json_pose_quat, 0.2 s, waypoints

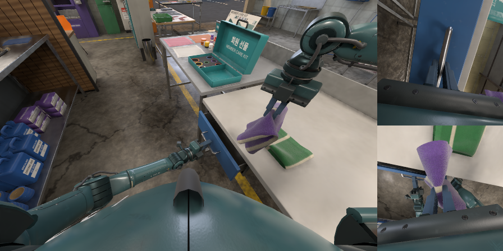R 407 -255 1034, 1 0 -100, -70 -72 -1, 12. L 505 -106 733, 58 -79 -18, 7 -17 98, 12. Base. Head 0 48. Camera 109 -1 1312, 67 0 -74, 0 -100 0
{"right": {"position": [0.407, -0.255, 1.034], "rotation": [0.004, -0.926, 0.377, -0.004], "gripper": 0.012}, "left": {"position": [0.505, -0.106, 0.733], "rotation": [0.605, 0.734, 0.222, 0.215], "gripper": 0.012}, "base": [0.000, 0.000, 0.000], "head": [0.000, 0.837]}

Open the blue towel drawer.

{"right": {"position": [0.406, -0.255, 1.035], "rotation": [0.003, -0.927, 0.376, -0.005], "gripper": 0.006}, "left": {"position": [0.494, -0.078, 0.734], "rotation": [0.607, 0.732, 0.221, 0.217], "gripper": 0.000}, "base": [0.000, 0.000, -0.001], "head": [-0.003, 0.836]}
